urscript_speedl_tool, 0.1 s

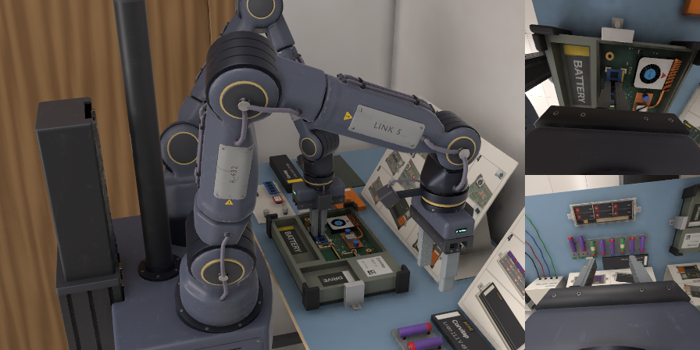R 253 602 848, 0 100 0, -25 0 97, 60. L 107 802 1305, 0 100 0, 97 0 25, 6. Base. Camera 845, -1 45 89, 100 3 0

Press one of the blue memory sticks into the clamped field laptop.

speedl(in_tool([0.004, 0.000, -0.002, 0.00, 0.00, 0.00]), a=5) # right
rq_move(116) # right
speedl(in_tool([0.001, -0.002, 0.016, -0.01, 0.03, 0.00]), a=5) # left
rq_move(236) # left
set_base([0.000, 0.000, 0.00])
